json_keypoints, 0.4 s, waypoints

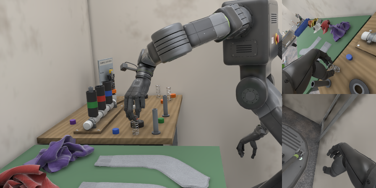R 59 -280 477, 0 0 -100, 100 0 0, 40, tips 15 20 124, 21 74 126, 4 75 125, -12 75 122, -28 77 109. L 315 422 871, 0 0 -100, 3 -100 0, 20, tips 15 -28 125, 24 -64 126, 6 -63 126, -10 -40 66, -21 -39 60. Base. Camera -281 1353 1180, 51 -84 -20, -86 -51 -6
{"right": {"points": [58.9, -280.5, 597.1, 29.5, -280.3, 477.0, 89.1, -280.3, 477.2], "thumb": [15.0, 19.8, 124.4], "index": [21.0, 74.4, 125.6], "middle": [4.1, 74.5, 125.3], "ring": [-12.4, 74.9, 121.8], "little": [-27.7, 76.9, 109.2]}, "left": {"points": [315.0, 422.2, 991.4, 315.5, 401.5, 871.5, 314.2, 441.8, 871.3], "thumb": [15.2, -28.1, 125.1], "index": [24.1, -63.7, 125.9], "middle": [6.5, -63.2, 125.9], "ring": [-9.7, -40.0, 66.2], "little": [-21.5, -39.1, 59.8]}, "base": [0.0, 0.0, 0.000]}

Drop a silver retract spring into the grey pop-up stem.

{"right": {"points": [58.9, -280.4, 597.1, 29.4, -280.2, 477.0, 89.1, -280.2, 477.2], "thumb": [15.1, 19.5, 124.4], "index": [21.0, 74.5, 125.6], "ring": [-12.5, 74.7, 121.7], "little": [-27.6, 76.8, 109.2]}, "left": {"points": [315.7, 421.7, 1003.7, 315.9, 410.0, 883.7, 315.5, 433.3, 883.7], "thumb": [16.2, -43.8, 119.9], "index": [22.9, -58.2, 123.7], "middle": [6.5, -57.6, 122.7], "ring": [-9.7, -40.0, 62.0], "little": [-20.4, -40.1, 55.7]}, "base": [-0.1, 0.0, 0.000]}
